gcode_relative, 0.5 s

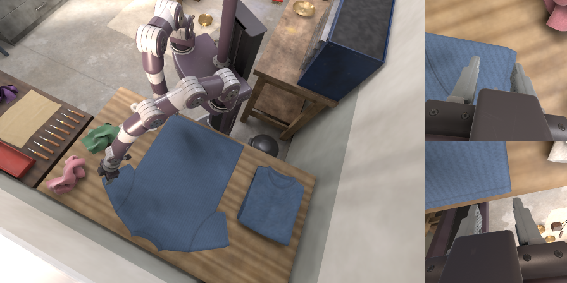R 247 -8 890, -17 -12 -98, 52 -85 1, 47. L 704 169 895, 54 1 -84, 1 -100 0, 47. Base. Camera 407 563 1884, -25 -27 -93, -85 53 7

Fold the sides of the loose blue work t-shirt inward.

T1 G91 G1 X-2.5 Y7.7 Z-9.8 A-0.3 B0.2 C0.7 S47.1
T2 G91 G1 X7.9 Y-9.6 Z-9.1 A0.0 B-0.7 C-0.4 S46.8
